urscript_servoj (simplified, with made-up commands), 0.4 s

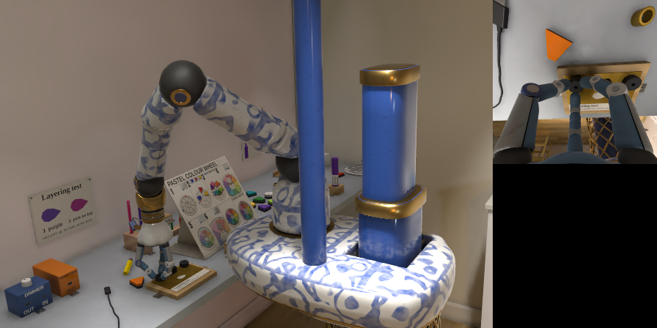R joints -66 48 -44 123 63 36 99, 389 185 41, 0 1 -100, -56 -83 -1, 19, tips 0 -16 145, 17 8 146, -14 9 146. Torso joints 469. Base. Camera -543 996 644, 59 -77 -26, -80 -59 -6
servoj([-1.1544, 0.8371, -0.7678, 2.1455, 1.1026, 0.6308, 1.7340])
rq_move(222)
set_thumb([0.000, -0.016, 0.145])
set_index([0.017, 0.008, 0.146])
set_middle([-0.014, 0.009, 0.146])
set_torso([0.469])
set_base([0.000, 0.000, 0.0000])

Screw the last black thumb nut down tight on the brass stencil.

servoj([-1.2537, 0.9226, -0.8977, 2.1456, 1.2243, 0.7407, 2.5099])
rq_move(255)
set_thumb([0.000, -0.013, 0.144])
set_index([0.011, 0.007, 0.144])
set_middle([-0.010, 0.003, 0.143])
set_base([0.000, 0.000, -0.0001])
